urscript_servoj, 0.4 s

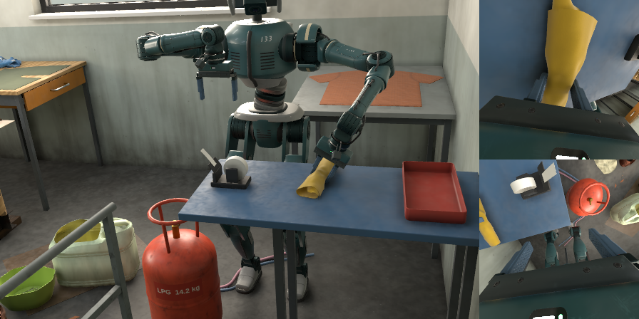R joints 101 20 -82 98 -78 100 -101, 415 -32 268, 0 0 -100, 0 -100 0, 110. L joints 83 60 -106 78 120 -65 -1, 477 333 32, -5 -44 -90, -11 -89 44, 44. Torso joints 422. Base. Camera 1977 624 769, -86 -33 -40, -33 94 -7
servoj([1.7682, 0.3512, -1.4318, 1.7033, -1.3567, 1.7485, -1.7571]) # right
rq_move(0) # right
servoj([1.4501, 1.0550, -1.8506, 1.3590, 2.0878, -1.1397, -0.0106]) # left
rq_move(152) # left
set_torso([0.422])
set_base([0.000, 0.000, 0.0000])

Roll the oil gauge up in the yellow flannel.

servoj([1.7671, 0.3469, -1.4335, 1.6970, -1.3582, 1.7483, -1.7597]) # right
servoj([1.6604, 0.7747, -2.1584, 1.6686, 1.3095, -1.3153, 0.8585]) # left
rq_move(176) # left
set_base([0.000, 0.000, 0.0005])
